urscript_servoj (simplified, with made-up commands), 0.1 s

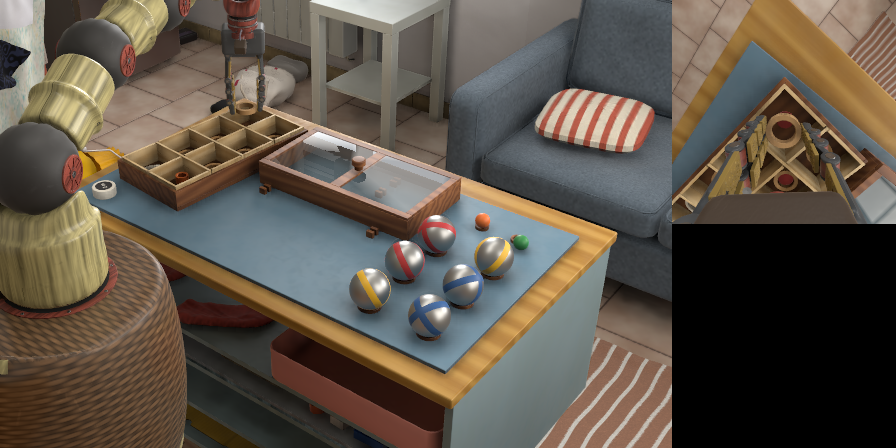R joints -20 69 8 33 1 70 -18, 822 301 92, -1 1 -100, 63 -78 -1, 46. Torso joints 291. Base. Camera -671 -1022 1045, 68 49 -54, 58 -81 0
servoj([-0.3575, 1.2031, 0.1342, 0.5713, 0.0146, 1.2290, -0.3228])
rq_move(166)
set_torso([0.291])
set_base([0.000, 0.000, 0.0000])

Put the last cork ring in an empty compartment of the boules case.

servoj([-0.3541, 1.2078, 0.1393, 0.5734, 0.0143, 1.2186, -0.3088])
rq_move(177)
